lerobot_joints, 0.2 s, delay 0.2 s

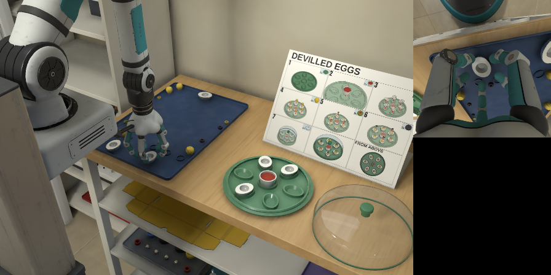R joints -4 44 135 -4 1 -17, 379 21 40, 0 0 -100, 90 43 0, 54, tips 0 -35 146, 34 -11 147, 21 28 146, -20 28 146, -34 -11 147. Torso joints 863. Base. Camera -402 -757 867, 66 47 -58, 56 -83 -4
{"j1.pos": -3.7, "j2.pos": 44.3, "j3.pos": 134.9, "j4.pos": -4.1, "j5.pos": 0.9, "j6.pos": -17.5, "grip.pos": 34, "thumb_x.pos": 0.0, "thumb_y.pos": -35.1, "thumb_z.pos": 146.3, "index_x.pos": 33.8, "index_y.pos": -10.8, "index_z.pos": 147.0, "middle_x.pos": 21.0, "middle_y.pos": 28.4, "middle_z.pos": 146.4, "ring_x.pos": -20.5, "ring_y.pos": 28.3, "ring_z.pos": 146.2, "little_x.pos": -33.7, "little_y.pos": -10.7, "little_z.pos": 146.9, "t1.pos": 863.1, "forward.pos": 0.0, "left.pos": 0.0, "turn_left.pos": 0.0}

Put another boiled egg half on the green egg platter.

{"j1.pos": -3.8, "j2.pos": 47.1, "j3.pos": 133.7, "j4.pos": -0.5, "j5.pos": -1.0, "j6.pos": -21.1, "grip.pos": 34, "thumb_x.pos": 0.0, "thumb_y.pos": -35.1, "thumb_z.pos": 146.3, "index_x.pos": 33.8, "index_y.pos": -11.0, "index_z.pos": 146.9, "middle_x.pos": 21.1, "middle_y.pos": 28.4, "middle_z.pos": 146.4, "ring_x.pos": -20.2, "ring_y.pos": 28.0, "ring_z.pos": 146.1, "little_x.pos": -33.8, "little_y.pos": -10.8, "little_z.pos": 146.8, "t1.pos": 863.2, "forward.pos": 0.0, "left.pos": 0.0, "turn_left.pos": 0.0}
